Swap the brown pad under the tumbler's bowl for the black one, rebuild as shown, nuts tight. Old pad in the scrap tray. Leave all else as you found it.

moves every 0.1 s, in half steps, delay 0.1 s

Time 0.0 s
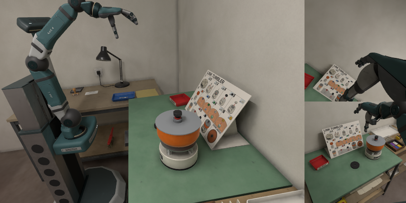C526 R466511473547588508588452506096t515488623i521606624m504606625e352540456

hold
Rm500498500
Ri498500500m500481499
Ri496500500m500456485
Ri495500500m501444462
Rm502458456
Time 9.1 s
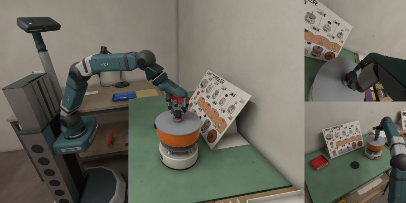C526 R518588394500600500591500458017t514526624i516569625m506545569e411552439

Rt496520495i505481494
Rt496522495i504481494
Rt498523496i503480494
Rt500523497i501480495
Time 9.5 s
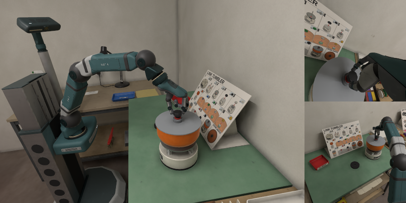C526 R518588394500600500591500458013t505528624i525566625m506545569e410552439

Rt503523497i499480495
Rt496504500i504497500
Rt495501500i504500500m500500501
Rt495499500i503503500
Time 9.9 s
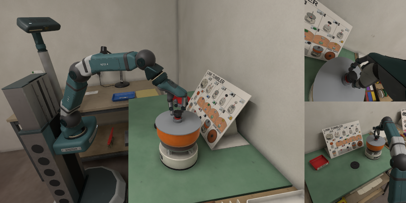C526 R518588394500600500591500458007t498531624i533562625m506545569e410552439

Rt499497500i501505500
Rt507493500i494508500
Rt516490500i486509500
Rt519492499i482507500
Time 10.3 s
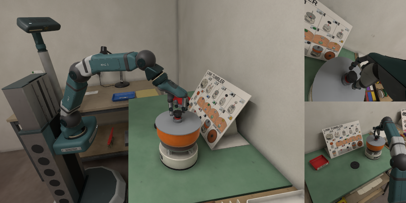C526 R518588394500600500591500458017t503526625i528570625m506545570e411552439

Rt514497499i486502500
Rt508507498i494492499
Rt503516497i500483497
Rt501520496i502480496
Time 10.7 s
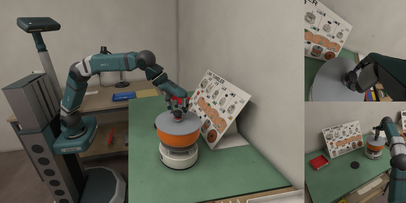C526 R518588394500600500591500458018t516525624i515570625m506545570e411552439

Rt497518496
Ri504482495
Rt497519495
Rt496520495i505481494
Rt497521495i505481494
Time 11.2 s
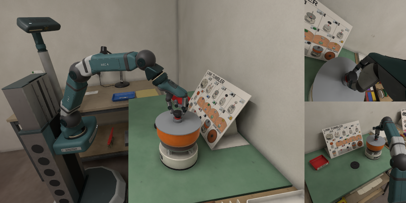C526 R518588394500600500591500458017t512526624i518569626m506545570e411552439

Rt497523495i504480494
Rt499523496i502480494
Rt502523497i499480495
Rt505522497i497481495
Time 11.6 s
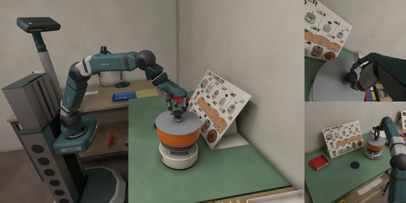C526 R518588394500600500591500458010t502530624i528565625m506545570e410552439

Rt496502500i504498500
Rt495499500i504502500
R502502499t496497500i503504500
Rt503494500i497507500
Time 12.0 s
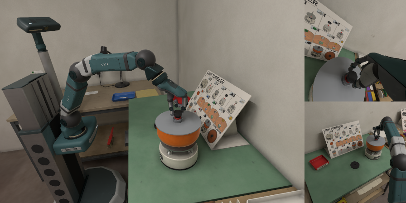C526 R518588394500600500591500458008t496531624i534563625m506545570e411552439

Rt512491500i489509500
Rt519491500i483508500
Rt517495499i484504499
Rt511503499i491496499
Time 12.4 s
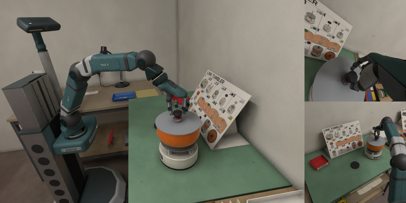C526 R518588394500600500591500458021t510523625i521573626m506545570e411552439

Rt505513497i498487498
Rt502519496i502481497
Rt497518496i502482496
Ri503482495
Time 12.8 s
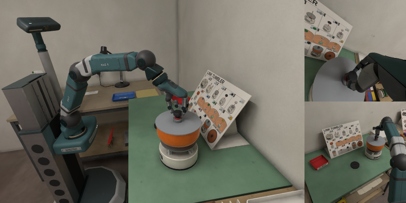C526 R518588394500600500591500459017t516525624i515569625m506545570e411552439

Rt496518495
Rt496519495i505481494
Rt496521495i505481494
Rt497522495i505480494
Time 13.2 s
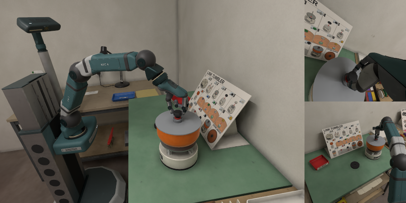C526 R518588394500600500591500458016t511526624i519568625m506545570e411552439

Rt499523496
Rt501523497i500480495
Rt503523497i497480495
Rt496504500i504497500
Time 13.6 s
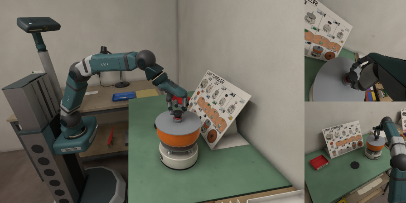C526 R518588394500600500591500458009t501531624i529564625m506545570e410552439

Rt496500500i505501500
Rt496498500i504503500
Rt500496500i500505500
Rt508492500i492509500
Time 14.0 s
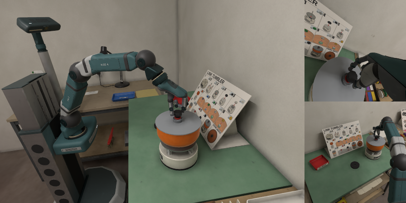C526 R518588394500600500591500458009t495531624i535564625m506545570e411552439

Rt517491500i484509500
Rt519492500i482507500
Rt514499499i488500499
Rt506509498i495490498
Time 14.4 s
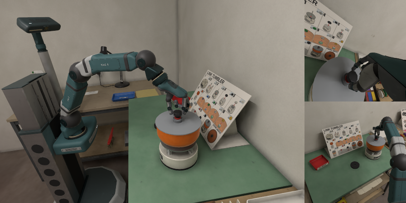C526 R518588394500600500591500458023t513522625i518574625m506545570e411552439

Rt502518496i500482497
Rt501519495i502481496
Rt497518496i503482496
Rt496518495i504482495
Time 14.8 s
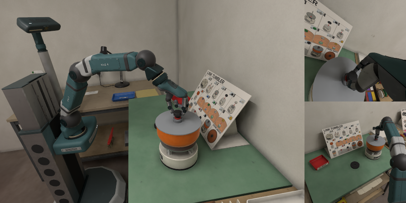C526 R518588394500600500591500459017t516525624i514569625m506545570e411552439

Rt495519495i505482495
Rt496520495i505481494
Rt497521495i505480494
Rt499522496i504480495
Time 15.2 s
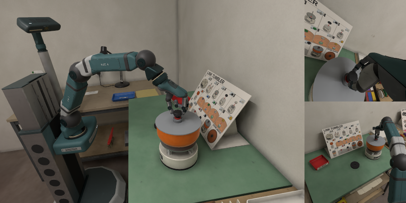C526 R518588394500600500591500458016t509526624i520568625m506545570e410552439

Rt500523497i502480495
Rt503523497i499480495
Ri496481494
Rt496502500i504500500
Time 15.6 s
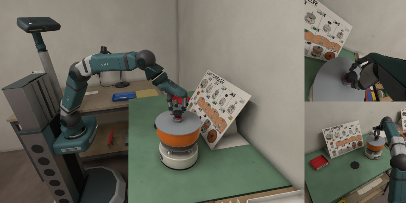C526 R518588394500600500591500458007t500532624i531562625m506545570e410552439

Rt495498500i504503500
Rt497496500i502505500
Rt505493500i496508500
Rt514490500i487510500
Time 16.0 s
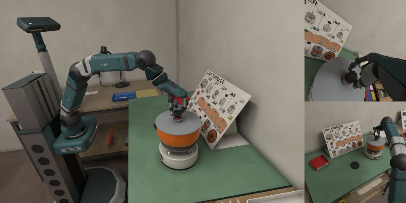C526 R518588394500600500591500458009t495531624i534565625m506545570e411552439

Rt519491500i482508500
Rt516496500i485503500
Rt509505498i492494499
Rt504515497i499485498
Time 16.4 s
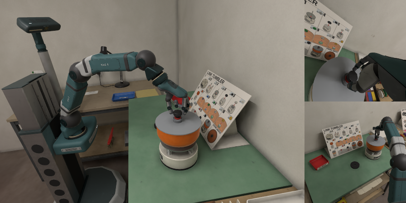C526 R518588394500600500591500458022t515522624i516573625m506545570e411552439

Rt501519495i502481496
Rt497518496i503482496
Ri504482495
Rt496518495
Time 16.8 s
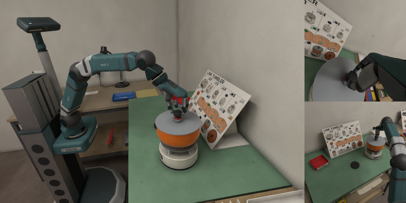C526 R518588394500600500591500459017t515525624i515569625m506545570e411552439

Rt497520495i505481494
Rt497521495i504481494
Rt498522496i504480494
Rt500523496i502480494
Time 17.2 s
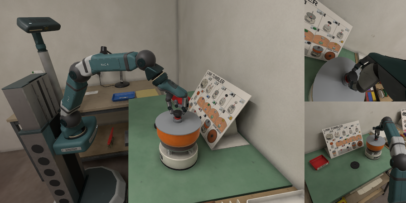C526 R518588394500600500591500458015t507527624i523568625m506545570e410552439

Rt502523497i500480495
Rt504522497i497481495
Rt496503500i503498500
Rt495500500i504502500
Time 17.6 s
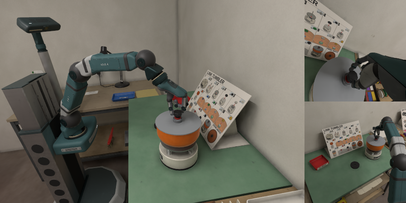C526 R518588394500600500591500459006t499532624i531562625m506545570e410552439

Rt496498500i504503500
Rt502495500i499506500
Rt510492500i490509500
Rt518491500i483509500
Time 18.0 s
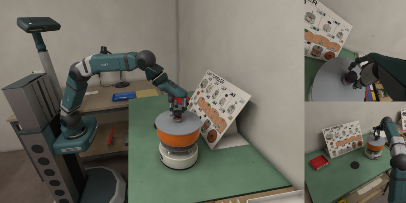C526 R518588394500600500591500458012t497529625i533567625m506545570e411552439

Rt518493499i483506500
Rt512501499i489498500
Rt506511497i497488498
Rt502518496i502481496
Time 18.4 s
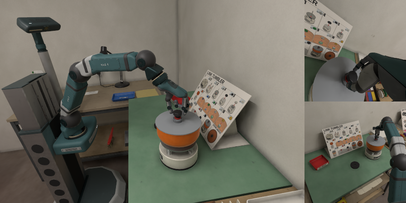C526 R518588394500600500591500458020t516523624i515572625m506545570e411552439

Rt497518495i503481495
Rt497518496
Rt496518496i503482495
Rt497519496i505481495
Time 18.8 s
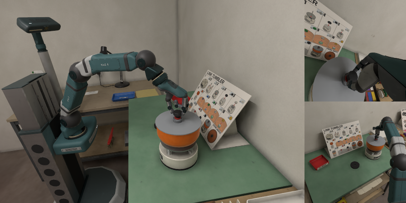C526 R518588394500600500591500459017t514525624i515569625m506545570e411552439

Rt497520495i505481494
Rt497522495i504480494
Rt499523496i503480494
Rt500523497i501480495
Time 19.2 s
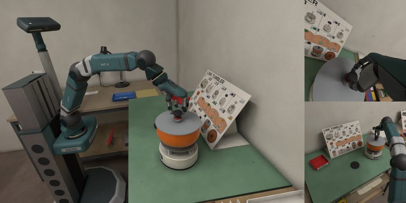C526 R518588394500600500591500458014t506527624i524567625m506545570e411552439

Rt503523497i499480495
Rt496504500i504497500
Rt495501500i504500500
Rt496499500i504503500
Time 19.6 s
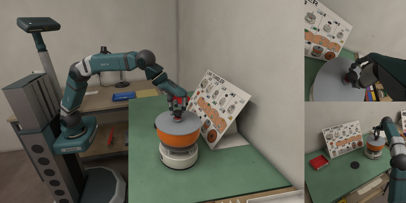C526 R518588394500600500591500459007t498531624i532562625m506545570e411552439

Rt499497500i501504500
Rt507493500i494508500
Rt515491500i485509500
Rt519492499i481507499
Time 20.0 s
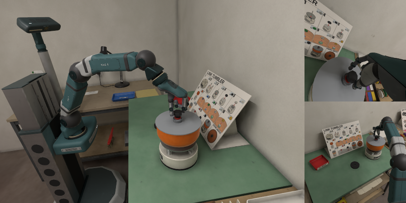C526 R518588394500600500591500458014t500528625i531569625m506545570e411552439

Rt515497499i486502500
Rt508507498i494492499
Rt503516496i501484497
Rt501520495i502480495
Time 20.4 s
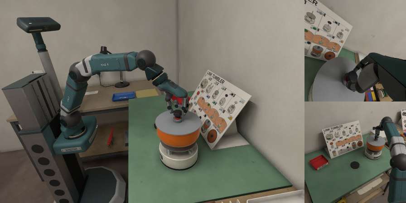C526 R518588394500600500591500458019t516524624i515571625m506545570e411552439

Rt497518496i503482496
Rt496518496i503482495
Ri505481495
Rt496520495i505481494
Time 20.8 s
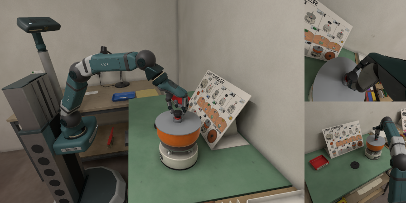C526 R518588394500600500591500459017t513526624i517569625m506545570e411552439

Rt496521495i505480494
Rt498522495i504480494
Rt500523496i502480494
Rt502523497i499480495
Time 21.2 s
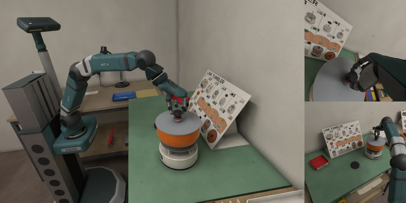C526 R518588394500600500591500458011t503529624i528565625m506545570e411552439

Rt504522497i496481495
Rt496503500i504499500
Rt495499500i505502500
Rt497498500i504503500
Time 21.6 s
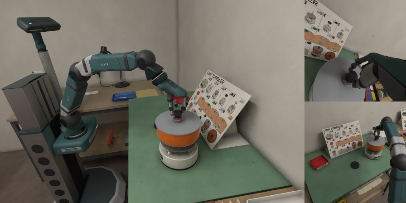C526 R518588394500600500591500458008t497532624i533563625m506545570e410552439

Rt503494500i497507500
Rt512491500i488509500
Rt518491500i482509500
Rt517495500i484504500
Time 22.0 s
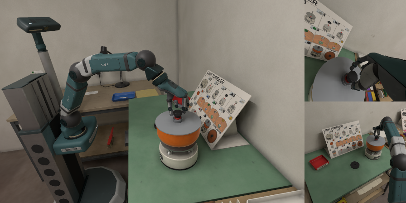C526 R518588394500600500591500458020t506524625i524572625m506545570e411552439

Rt511503499i491496499
Rt505513497i498486497
Rt502519495i502481496
Rt497518496i503481496
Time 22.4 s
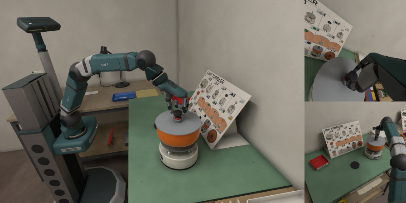C526 R518588394500600500591500459017t516525624i515570625m506545570e411552439

hold
Rt496518495i504482495
Rt496519495i504481494
Rt497521495i505481494
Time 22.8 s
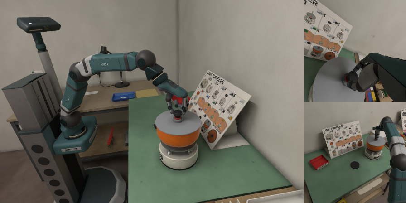C526 R518588394500600500591500458016t512526624i518569625m506545570e411552439

Rt498522495i504480494
Rt499523496i503480494
Rt501523497i500480495
Rt504523497i498480495
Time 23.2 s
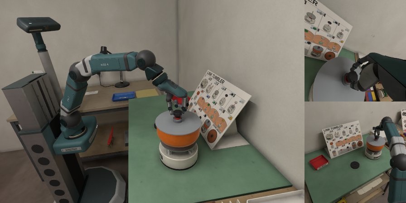C526 R518588394500600500591500458010t501530624i528564625m506545570e410552439

Rt497504500i504497500
Rt496500500i505501500
Rt496499500i504503500
Rt500496500i500505500
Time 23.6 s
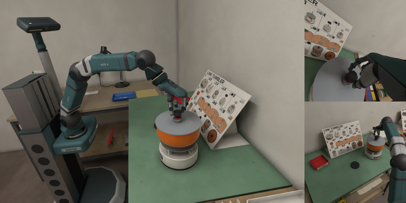C526 R518588394500600500591500458008t496531624i535563625m506545570e411552439

Rt508492500i492509500
Rt517491500i484509500
Rt519492500i481507500
Rt513499499i487500499
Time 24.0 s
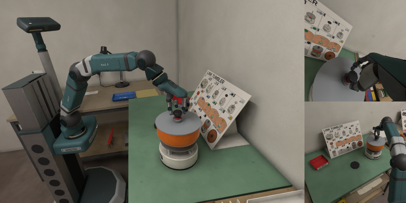C526 R518588394500600500591500458022t511523625i520573626m506545570e411552439

Rt506509498i495490498
Rt502518496i501482497
Rt502519495i503481496
Rt497518496
Rt496518495i504482495
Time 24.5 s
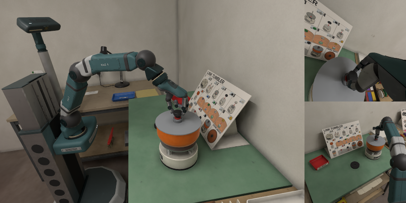C526 R518588394500600500591500458017t516525624i515569625m506545570e410552439

Rt496519495i505481494
Rt496520495i505481494
Rt497521495i504480494
Rt499523496i503480495
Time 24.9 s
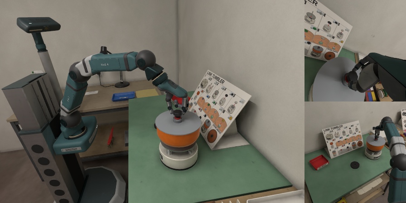C526 R518588394500600500591500458016t509526624i521568625m506545570e411552439

Rt501523497
Rt503523497i499480495
hold
Rt496502500i505499500
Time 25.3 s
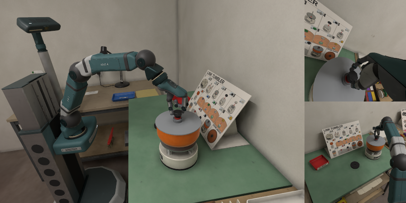C526 R518588394500600500591500458008t500531624i530563625m506545570e410552439

Rt495499500i505502500
Rt497497500i503504500
Rt504493500i496508500
Rt514491500i487510500
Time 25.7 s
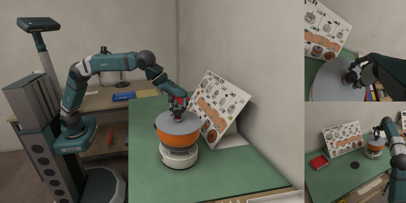C526 R518588394500600500591500458010t495530624i534565625m506545570e411552439

Rt519491500i481508500
Rt516496499i485503499
Rt509505498i492494499
Rt504515496i500485497
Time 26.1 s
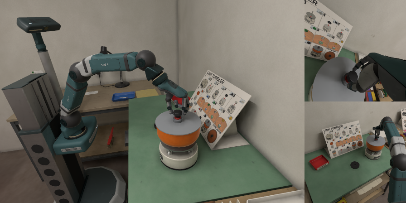C526 R518588394500600500591500458022t515522624i515573625m506545570e411552439

Rt501519496i502481496
Rt497518496i503482496
hold
Rt496518495i504482495
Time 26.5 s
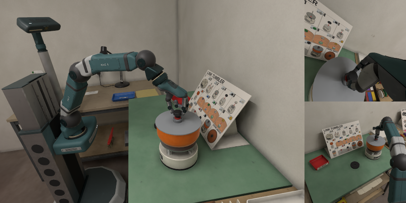C526 R518588394500600500591500459017t515526624i515570625m506545570e411552439

Rt497519495i505481494
Rt496521495i505481494
Rt497522496i504480495
Rt499523496i502480494
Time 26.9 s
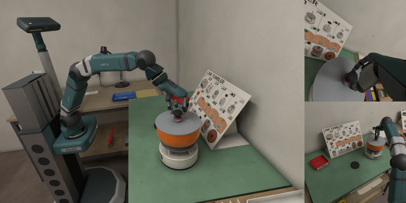C526 R518588394500600500591500458015t507526624i522568625m506545570e411552439

Rt502523497i501480495
Rt504523497i498480495
Rt496503500i504498500
Rt495500500i504502500
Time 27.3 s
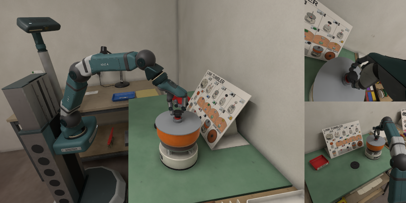C526 R518588394500600500591500458006t499533624i532562625m506545570e410552439

Rt496498500i503504500
Rt502495500i499506500
Rt511491500i491509500
Rt518490500i483509500
